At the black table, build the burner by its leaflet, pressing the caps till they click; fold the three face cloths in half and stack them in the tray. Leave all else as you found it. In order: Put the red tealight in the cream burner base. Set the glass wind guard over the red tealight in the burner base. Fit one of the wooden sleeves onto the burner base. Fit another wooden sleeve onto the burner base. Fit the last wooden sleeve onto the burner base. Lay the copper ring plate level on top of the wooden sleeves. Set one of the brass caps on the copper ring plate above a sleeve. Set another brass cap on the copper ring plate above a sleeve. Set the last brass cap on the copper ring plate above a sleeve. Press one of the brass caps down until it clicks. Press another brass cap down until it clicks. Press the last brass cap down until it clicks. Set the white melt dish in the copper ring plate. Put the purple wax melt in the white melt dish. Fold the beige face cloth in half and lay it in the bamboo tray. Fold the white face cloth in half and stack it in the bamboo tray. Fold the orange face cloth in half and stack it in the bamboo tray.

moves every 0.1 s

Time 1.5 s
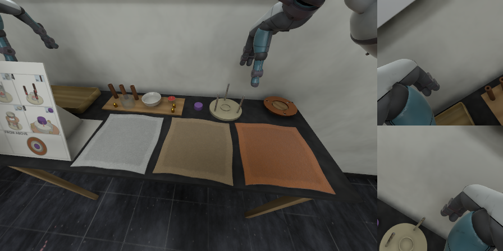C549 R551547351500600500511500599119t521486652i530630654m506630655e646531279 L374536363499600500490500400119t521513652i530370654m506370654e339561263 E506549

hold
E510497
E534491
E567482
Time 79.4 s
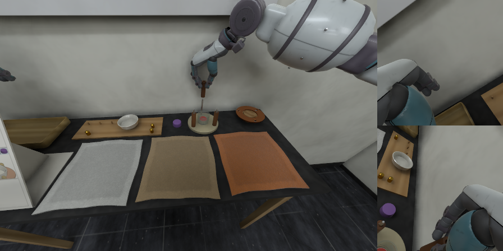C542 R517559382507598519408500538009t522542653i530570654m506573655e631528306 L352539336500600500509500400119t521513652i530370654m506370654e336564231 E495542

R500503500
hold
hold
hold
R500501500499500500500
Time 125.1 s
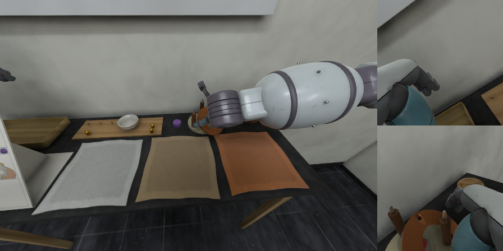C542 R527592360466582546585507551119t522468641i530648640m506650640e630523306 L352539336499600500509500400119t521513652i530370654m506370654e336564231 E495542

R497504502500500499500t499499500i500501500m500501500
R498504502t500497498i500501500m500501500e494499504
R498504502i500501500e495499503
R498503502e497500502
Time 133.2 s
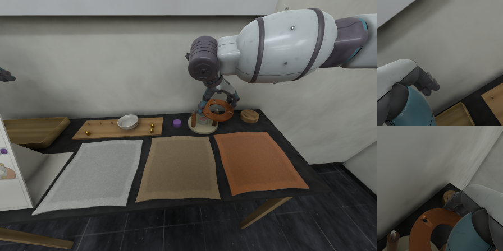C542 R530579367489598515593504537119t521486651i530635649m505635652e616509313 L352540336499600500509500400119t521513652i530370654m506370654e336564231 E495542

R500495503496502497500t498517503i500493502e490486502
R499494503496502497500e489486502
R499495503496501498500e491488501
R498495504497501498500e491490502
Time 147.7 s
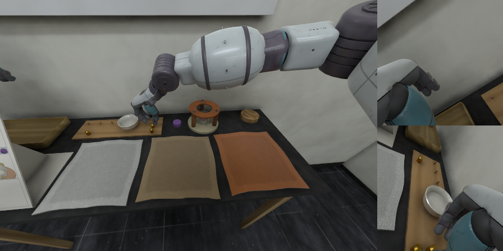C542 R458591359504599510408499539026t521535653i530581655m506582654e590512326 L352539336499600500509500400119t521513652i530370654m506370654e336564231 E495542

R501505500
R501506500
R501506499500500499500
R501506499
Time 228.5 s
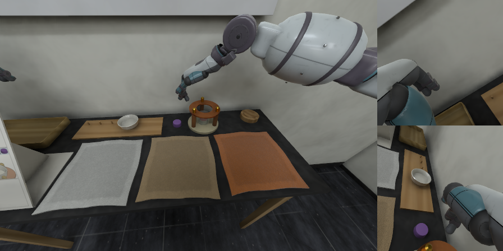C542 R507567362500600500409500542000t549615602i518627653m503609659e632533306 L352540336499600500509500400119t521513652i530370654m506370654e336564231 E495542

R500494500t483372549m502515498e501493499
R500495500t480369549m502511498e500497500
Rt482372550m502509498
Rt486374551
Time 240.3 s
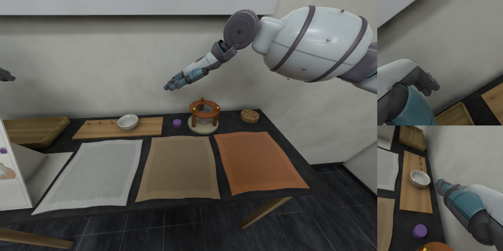C542 R507565362500600500409500542036t573627591i537678619m506690626e632531306 L352539336499600500509500400119t521513652i530370654m506370654e336564231 E495542

Ri501500500
Ri500499501
hold
Rt501499500i500498502
Rt517486508i498491511m500494506
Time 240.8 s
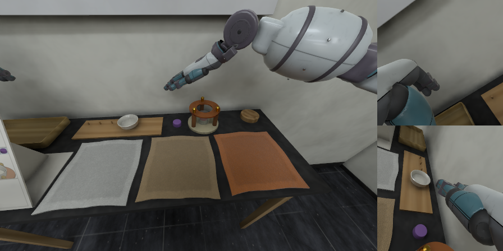C542 R507565362500600500409500542035t573628592i538677619m506690626e632531306 L352539336499600500509500400119t521513652i530370654m506370654e336564231 E495542

Rt527454529i496480519m500480517
Rt511418550i493462528m499466522
Rt464395553i494463524m499459520
Rt426403532m500464512
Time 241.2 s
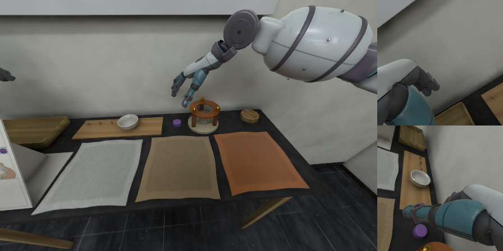C542 R507565362500600500409500542079t588549642i531642648m506655649e632531306 L352539336499600500509500400119t521513652i530370654m506370654e336564231 E495542

Rt441442511i499488505m500477505
Rt465473497m500488501
Rt487489497
Rt493494498m500498500
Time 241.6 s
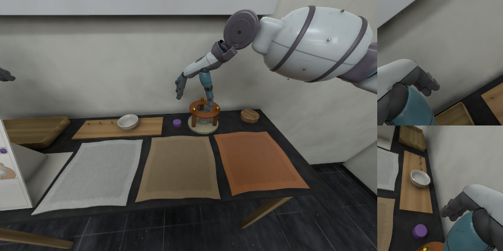C542 R507565362500600500409500542119t525489653i530627654m506631654e632531306 L352539336499600500509500400119t521513652i530370654m506370654e336564231 E495542

hold
R500501500
hold
Rt500507501i500498500m500496500
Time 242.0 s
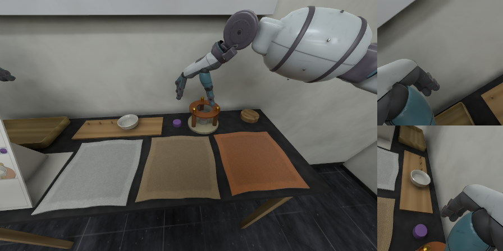C542 R507565362500600500409500542119t522486652i530627654m506630654e632531306 L352539336499600500509500400119t521513652i530370654m506370654e336564231 E495542

R500501500t500510501i500496500m500494500
Ri500498500m500494500
Rt499506500m500494500
R500500500501500500500t499506500m500494500
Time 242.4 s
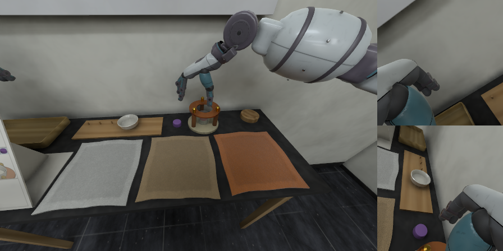C542 R507565362500600500409500542105t522496653i529618657m506624654e632531306 L352539336499600500509500400119t521513652i530370654m506370654e336564231 E495542

Rt500507500i500505498m500494500
Rt500507500i500510497m500494500
Rt500507500m500494500
Rt500506500m500494500
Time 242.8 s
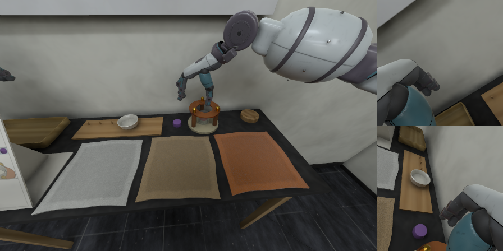C542 R507565362500600501409500542094t521504653i529621656m506616654e632531305 L352539336499600500509500400119t521513652i530370654m506370654e336564231 E495542

Rt500506500m500495500
Rt500505501m500495501
Rt500505500m500495500
Rm500495500
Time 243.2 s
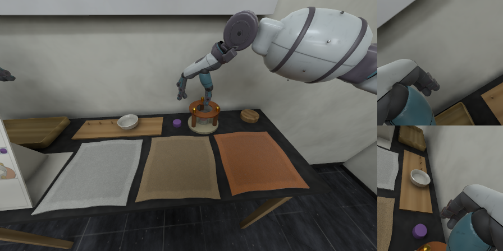C542 R507565362500600501409500542084t521512653i529624655m506609655e632531305 L352539336499600500509500400119t521513652i530370654m506370654e336564231 E495542

Rm500495500
Rt500503500m500495500
Rt500503500m500495500
Rm500495500
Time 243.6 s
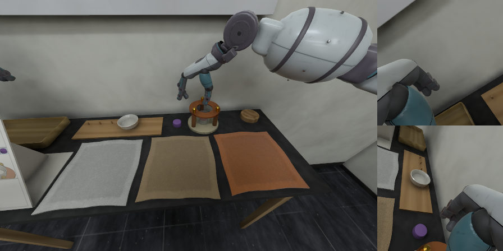C542 R507565362500600501409500542078t521515653i529624655m506603654e632531305 L352539336499600500509500400119t521513652i530370654m506370654e336564231 E495542

Rt500502500m500495500
Rt500502500m500495500
Rt500502500m500495500
Rt500502500m500495500
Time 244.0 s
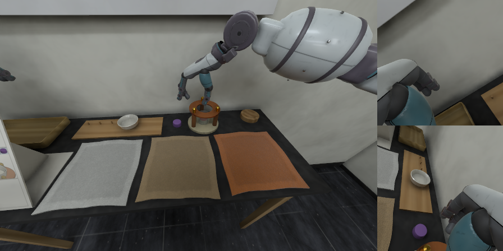C542 R507565362500600501409500542072t522518653i529624655m506596654e632531305 L352539336499600500509500400119t521513652i530370654m506370654e336564231 E495542

Rt500502500m500495500
Rt500502500m500495500
Rt500502500m500495500
Rt500502500m500495500
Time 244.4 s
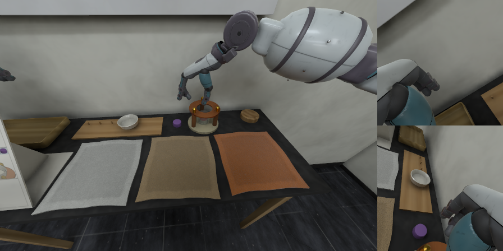C542 R507565362500600501409500542067t522519653i529624655m506590654e632531305 L352539336499600500509500400119t521513652i530370654m506370654e336564231 E495542

Rt500502500m500495500
Rt500502500m500495500
Rt500502500m500495500
Rt500502500m500495500
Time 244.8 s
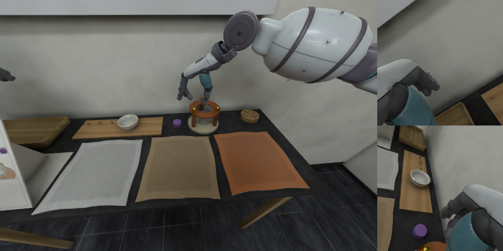C542 R507565362500600501409500542061t522522653i529624655m506583654e632531305 L352539336499600500509500400119t521513652i530370654m506370654e336564231 E495542

Rt500502500m500495500
Rt500502500m500495500
Rt500502500m500495500
Rt500502500m500495500
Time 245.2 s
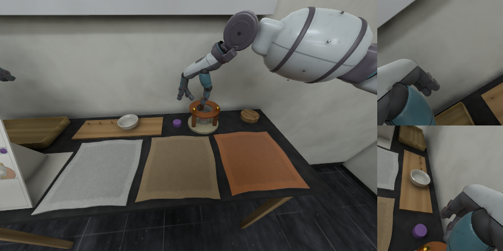C542 R507565362500600501409500542056t522524653i529624655m506577654e632531305 L352539336499600500509500400119t521513652i530370654m506370654e336564231 E495542

Rt500502500m500495500
Rt500502500m500495500
Rt500502500m500495500
Rt500502500m500495500
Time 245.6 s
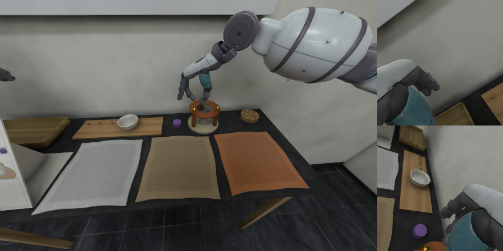C542 R507565362500600501409500542051t522526653i529624655m506571655e632531305 L352539336499600500509500400119t521513652i530370654m506370654e336564231 E495542

Rt500502500m500495500
Rt500502500m500495500
Rt500503500
hold
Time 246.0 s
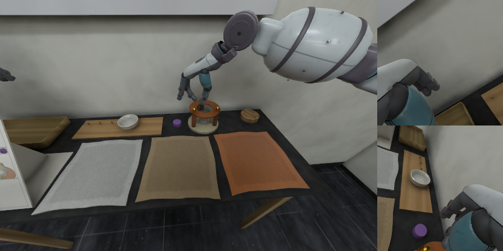C542 R507565362500600501409500542045t522529653i529624655m506564655e632531305 L352539336499600500509500400119t521513652i530370654m506370654e336564231 E495542

Rt500503500
Rt500503500
hold
Rt500503500
hold
Rt499503500
Rt499503500
hold
Rt500502500
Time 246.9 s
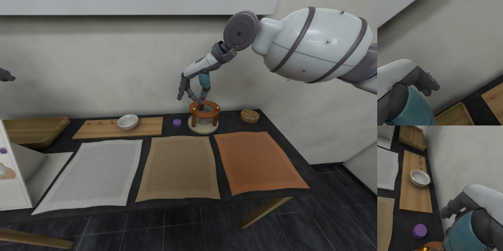C542 R507565362500600501409500542037t521537653i529624655m506564655e632531305 L352539336499600500509500400119t521513652i530370654m506370654e336564231 E495542

Rt500502500
Rt500502500
Rt500502500
R500501500t500502500
Rt500502500
R500501500t500502500
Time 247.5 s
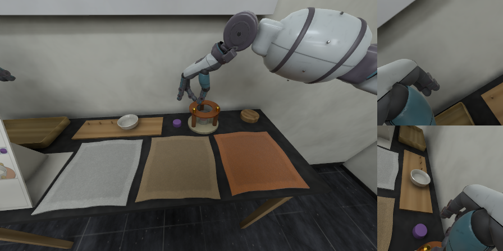C542 R507566362500600501409500542034t522540653i529624655m506564655e632531305 L352539336499600500509500400119t521513652i530370654m506370654e336564231 E495542

R500501500t500502500
Rt500502500
R500501500t500502500
Rt500502500
R500501500t500502500
Rt500502500
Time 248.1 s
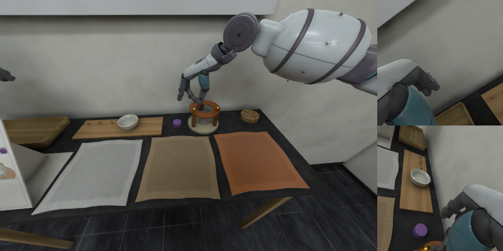C542 R507566362500600501409500542031t522543653i529624655m506564655e633532305 L352539336499600500509500400119t521513652i530370654m506370654e336564231 E495542

R500501500t500502500
Rt499502500
R500501500t499502500
Rt500502500
R500501500t500502500
Rt500502500
R500501500t500502500
Rt500502500
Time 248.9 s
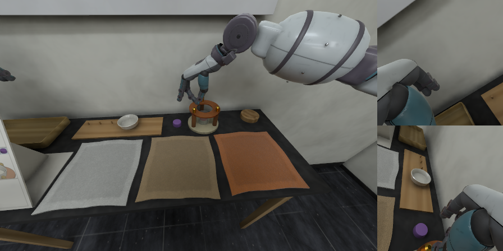C542 R507567362500600501409500542026t522548653i529624655m506564655e633532305 L352539336499600500509500400119t521513652i530370654m506370654e336564231 E495542

Rt500502500
R500501500t500502500
Rt500502500
Rt500501500
R500501500t500503498i501500500m500498499
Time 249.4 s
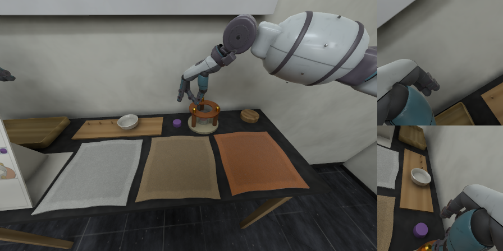C542 R507567362500600501409500542023t522550653i529624655m506564655e633532305 L352539336499600500509500400119t521513652i530370654m506370654e336564231 E495542

Rt500498500i500503499m499500500
Rt499501500i500500499
Rt499499501i500500499m500501500
R500501500t500501501i500501499
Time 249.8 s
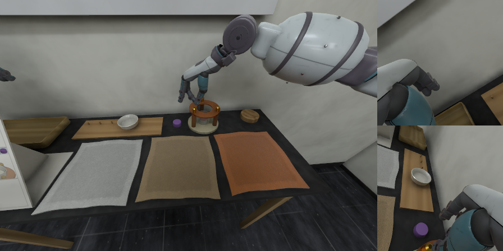C542 R507568362500600501409500542020t521550653i529619657m506564654e633532305 L352539336499600500509500400119t521513652i530370654m506370654e336564231 E495542

Rt500501500
R500501500
Ri500506498
R500501500t501509497i500504499m500497499
Rt502517494i500497501m500495498
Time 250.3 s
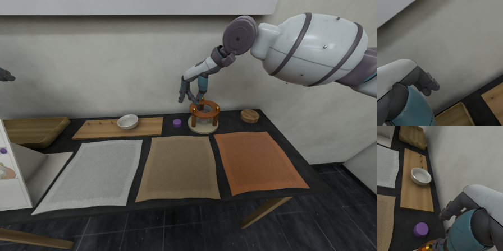C542 R507568362500600501409500542015t522555652i529619657m506564654e633532305 L352539336499600500509500400119t521513652i530370654m506370654e336564231 E495542

R500501500t503523490i500491501m501493496
Rt499492502i501510497m500501500
R500501500t497486505i501511497
Ri501512496
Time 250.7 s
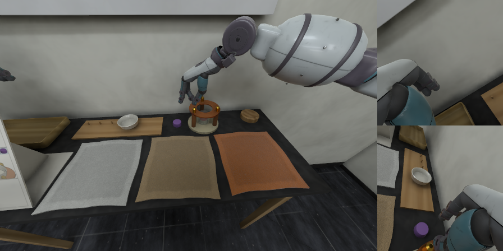C542 R507569362500600501409500542014t523556652i530619657m506563653e633533305 L352539336499600500509500400119t521513652i530370654m506370654e336564231 E495542

R500501500i500505498
Rm500501501
R500501500i500505498
Ri500506498
R500501500t500507498i500505499m500498499
Rt500499500i500509497m500500499
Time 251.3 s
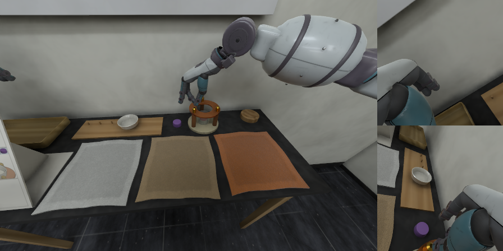C542 R507569362500600501409500542018t522553653i530619657m506564654e633533305 L352539336499600500509500400119t521513652i530370654m506370654e336564231 E495542

Rt500499500i500505498m500501500
Ri500502499m500500501
hold
hold
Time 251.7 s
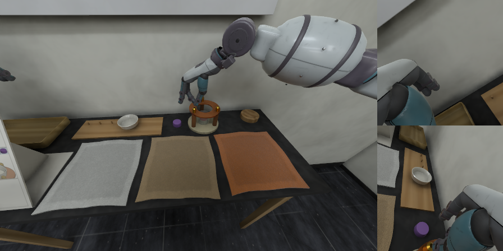C542 R507569362500600501409500542019t522552653i529618657m506564655e633533305 L352539336499600500509500400119t521513652i530370654m506370654e336564231 E495542

hold
Ri500506498m500500499
Rt501506498i500504499m500497498
Rt502515494i500497501m500494497
Rt502520491i500492502m501492496
Rt501515493m501494497
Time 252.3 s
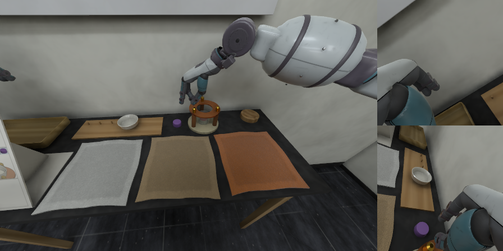C542 R507569362500600501409500542000t524567647i529613658m506559652e633533305 L352539336499600500509500400119t521513652i530370654m506370654e336564231 E495542

Rt499501499i500501500m500499499
Rt498489504i500509498m500503501
Rt497483507i501514497m500505503
hold
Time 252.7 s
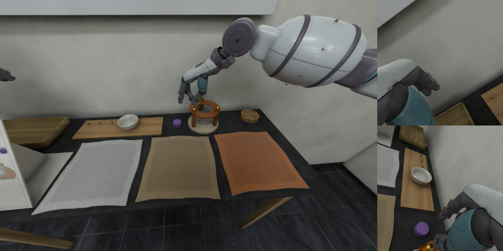C542 R507569362500600501409500542012t524559650i530623656m506561653e633533305 L352539336499600500509500400119t521513652i530370654m506370654e336564231 E495542

Rm500503502
hold
Rt499498500
Rt500503498i500497501m500499499
Rt501513495i499491503m500496498
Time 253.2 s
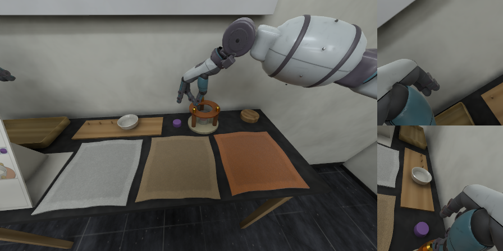C542 R507569362500600501409500542019t523554652i530625655m506562654e633533305 L352539336499600500509500400119t521513652i530370654m506370654e336564231 E495542

Rt501519492i499485503m500494496
Rt501513495i500491502m500495498
Rt499499500i500502500m500499499
Rt498487505i500510498m500504502
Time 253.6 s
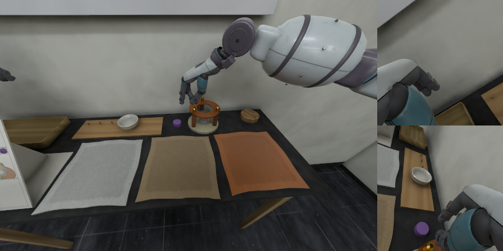C542 R507569362500600501409500542000t524568646i530613658m506558652e633533305 L352539336499600500509500400119t521513652i530370654m506370654e336564231 E495542

Rt498495502i500503499m500502500
Rt498493503i500504499m500503501
Rt498491504i500506499m500503502
Rt498490503
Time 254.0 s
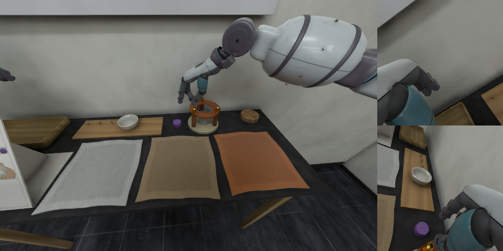C542 R507569362500600501409500542011t524560650i530622656m506560652e633533305 L352539336499600500509500400119t521513652i530370654m506370654e336564231 E495542

hold
Rt498496501
Rt499500500i501500500
Rt500510496i500494501m500497498
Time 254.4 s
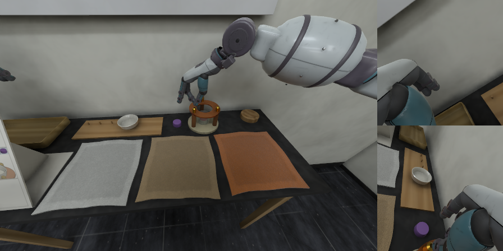C542 R507569362500600501409500542020t523553652i530624655m506562654e633533305 L352539336499600500509500400119t521513652i530370654m506370654e336564231 E495542

Rt501519493i500488503m500494497
Rt501518492i499489502
Rt500507497i500499500m500497498
Rt498493503i500507498m500502500
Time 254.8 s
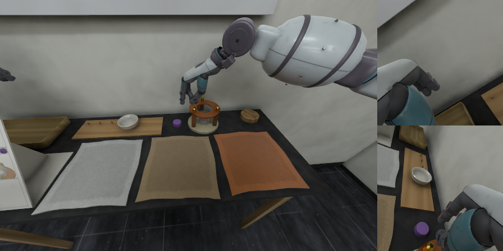C542 R507569362500600501409500542000t524570645i529611658m506558652e633533305 L352539336499600500509500400119t521513652i530370654m506370654e336564231 E495542

Rt499496502i500504499m500501500
Rt499500500i500499500m500499500
Rt499496502i500502500m500501501
Rt498488504i500508498m500504502
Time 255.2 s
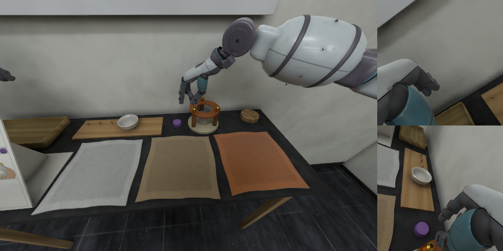C542 R507569362500600501409500542002t524565648i529617657m506558652e633533305 L352539336499600500509500400119t521513652i530370654m506370654e336564231 E495542

Rt498486505i500510498m500505502
hold
hold
hold
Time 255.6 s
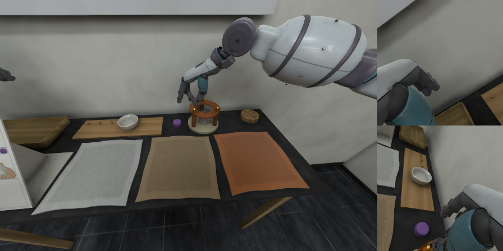C542 R507569362500600501409500542020t523554652i530625655m506563653e633533305 L352539336499600500509500400119t521513652i530370654m506370654e336564231 E495542

Rt500507497i500494501m500498499
Rt501516494i500488503m500495498
Rt502519492i500487503m501493497
Rt500511496i500493502m501495498
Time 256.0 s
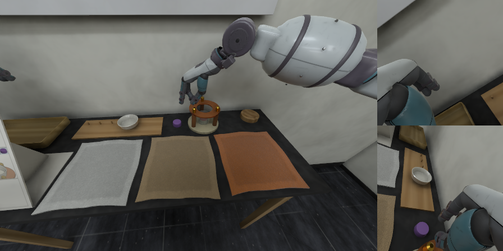C542 R507569362500600501409500542000t525568646i529613658m506558652e633533305 L352539336499600500509500400119t521513652i530370654m506370654e336564231 E495542

Rt499497501i500502499m500499500
Rt497487506i500510498m499504502
Rt497484506i500514497m499505502
hold
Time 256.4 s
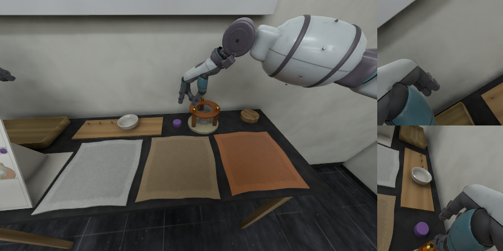C542 R507569362500600501409500542009t524560650i529619657m506560653e633533305 L352539336499600500509500400119t521513652i530370654m506370654e336564231 E495542

Rm500503501
hold
Rt500507498i500496501m500498499
Rt501516493i500489502m501495497
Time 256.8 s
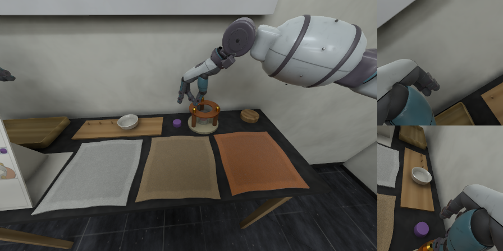C542 R507569362500600501409500542015t523556651i529620656m506563654e633533305 L352539336499600500509500400119t521513652i530370654m506370654e336564231 E495542

Rt502519492i500487503m501493497
Rt500510496i500496501m500496498
Rt498496502i500507498m499500500
Rt497485506i500513497m500504502
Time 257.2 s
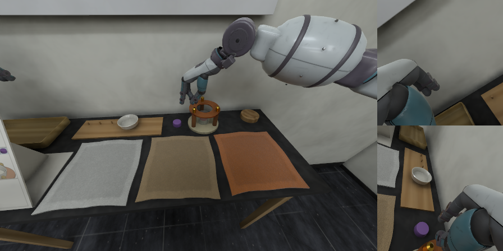C542 R507569362500600501409500542000t524566647i529613658m506559652e633533305 L352539336499600500509500400119t521513652i530370654m506370654e336564231 E495542

Rt498485505i500512497m500504502
Rt498489504m500504502
hold
hold
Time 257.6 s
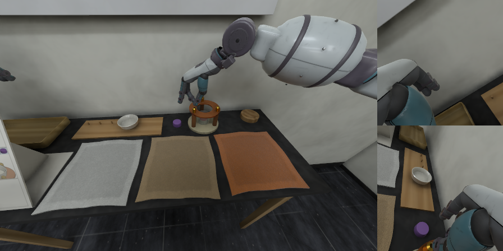C542 R507569362500600501409500542018t522553652i529621656m506563654e633533305 L352539336499600500509500400119t521513652i530370654m506370654e336564231 E495542

Rt500506498i500499500m500498499
Rt501515494i500493502m500495498
Rt502519492i500490502m501493497
Rt501513494i500495501m501495497
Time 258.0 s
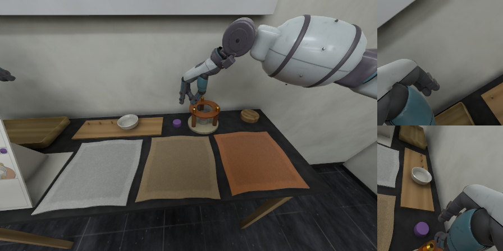C542 R507569362500600501409500542000t525568647i529612658m506559652e633533305 L352539336499600500509500400119t521513652i530370654m506370654e336564231 E495542

Rt499499500i500503499m500499499
Rt497488505i500510498m499503502
Rt497483507i501513497m499505503
Rt498487505
